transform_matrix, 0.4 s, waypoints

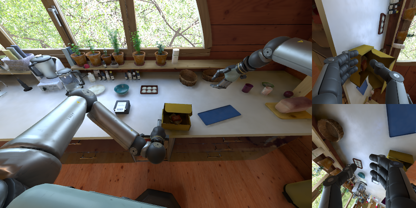R 767 -267 282, 39 43 -82, -88 -11 -47, 31, tips 0 -27 145, 23 22 146, 0 22 147, -23 22 146. L 490 48 118, 85 5 -53, 53 2 85, 28, tips 0 23 144, 23 -22 146, 0 -22 146, -23 -22 146. Base. Head 9 45. Camera 136 12 665, 70 11 -71, 16 -99 0
right matrix: 0.290 -0.876 0.386 0.767 -0.897 -0.109 0.427 -0.267 -0.332 -0.471 -0.817 0.282; gripper: 0.031; thumb: 0.000 -0.027 0.145; index: 0.023 0.022 0.146; middle: 0.000 0.022 0.147; ring: -0.023 0.022 0.146
left matrix: -0.051 0.525 0.849 0.490 0.999 0.023 0.045 0.048 0.005 0.851 -0.526 0.118; gripper: 0.028; thumb: 0.000 0.023 0.144; index: 0.023 -0.022 0.146; middle: 0.000 -0.022 0.146; ring: -0.023 -0.022 0.146
base: 0.000 0.000 0.000
head: 0.158 0.782

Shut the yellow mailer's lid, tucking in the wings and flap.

right matrix: 0.254 -0.876 0.410 0.758 -0.896 -0.055 0.440 -0.263 -0.363 -0.479 -0.799 0.276; gripper: 0.030; thumb: 0.000 -0.025 0.145; middle: 0.000 0.022 0.146
left matrix: -0.063 0.517 0.854 0.492 0.996 0.085 0.022 0.049 -0.061 0.852 -0.520 0.119; gripper: 0.030; thumb: 0.000 0.024 0.145; index: 0.023 -0.023 0.146; middle: 0.000 -0.023 0.146; ring: -0.023 -0.023 0.146
